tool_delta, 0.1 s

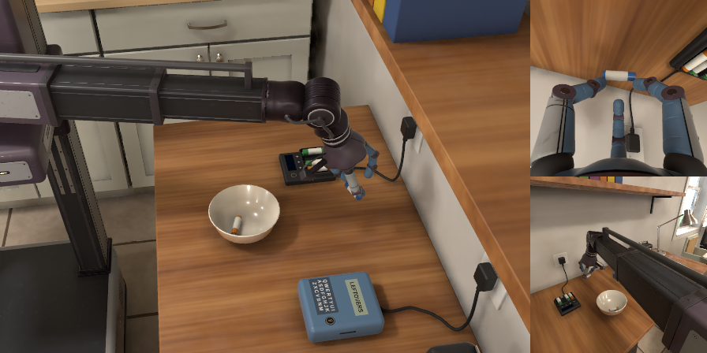R 195 870 898, 38 91 14, -2 -14 99, 38, tips 0 -28 147, 25 18 147, -20 11 145. Camera 976, 0 69 72, 100 0 0

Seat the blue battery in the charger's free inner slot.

R512528499485507480498t500503499i499496499m498501501
